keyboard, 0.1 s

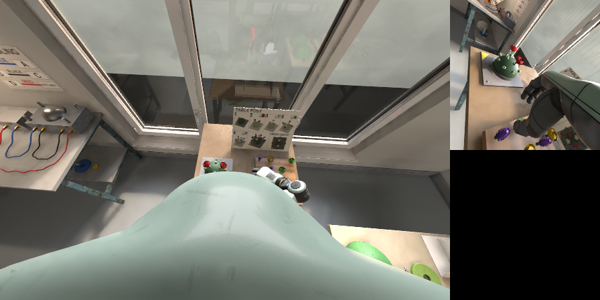R 194 829 266, -5 99 15, -67 -15 73, 54, tips 19 19 149, 30 92 150, 9 92 150, -13 49 80. Base. Camera 943, 0 87 49, 100 0 0

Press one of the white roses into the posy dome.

> d20 f4 s7 e1 l3
